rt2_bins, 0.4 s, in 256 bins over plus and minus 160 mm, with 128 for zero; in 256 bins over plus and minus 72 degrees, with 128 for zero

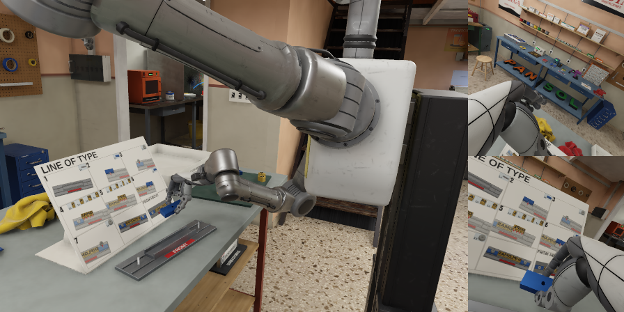R 535 -68 97, 32 11 -94, 87 -42 25, 13, tips 15 30 134, 17 71 135, 7 48 68, -11 47 60. L 583 102 587, 44 -70 -57, -80 -59 11, 104, tips 9 10 133, 25 -112 135, 6 -113 135, -11 -113 131. Base. Camera 59 791 542, 30 -91 -27, -94 -33 4

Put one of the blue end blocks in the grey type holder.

0 124 219 120 141 137 142 255 128 128 128 128 128 128 128 128 128 128 128 128 128 129 128 128 128 128 0 128 128 128 128 128 128 128 128 128 128 128 128 128 128 128
